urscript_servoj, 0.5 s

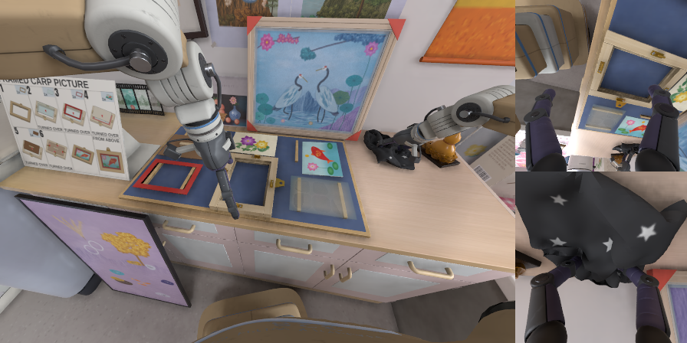R joints 109 65 -122 71 -44 -4 27, 543 -607 17, 54 -19 -82, 33 94 0, 45, tips 0 -37 147, 0 24 147. L joints 124 0 -98 89 -71 30 5, 371 0 133, 0 -17 -98, 100 1 0, 126, tips 0 80 143, 0 -79 144. Torso joints 376. Base. Head -10 47. Camera 114 -16 444, 67 -11 -73, -17 -99 0
servoj([1.9094, 1.1271, -2.1256, 1.2333, -0.7646, -0.0703, 0.4742]) # right
rq_move(164) # right
set_thumb([0.000, -0.037, 0.147]) # right
set_index([0.000, 0.024, 0.147]) # right
servoj([2.1690, -0.0005, -1.7153, 1.5448, -1.2370, 0.5266, 0.0823]) # left
rq_move(0) # left
set_thumb([0.000, 0.080, 0.143]) # left
set_index([0.000, -0.079, 0.144]) # left
set_torso([0.376])
set_base([0.000, 0.000, 0.0000])
set_head([-0.1704, 0.8199])

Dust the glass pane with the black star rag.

servoj([1.9086, 1.1270, -2.1255, 1.2324, -0.7638, -0.0685, 0.4741]) # right
rq_move(233) # right
set_thumb([0.000, -0.015, 0.144]) # right
set_index([0.000, 0.007, 0.143]) # right
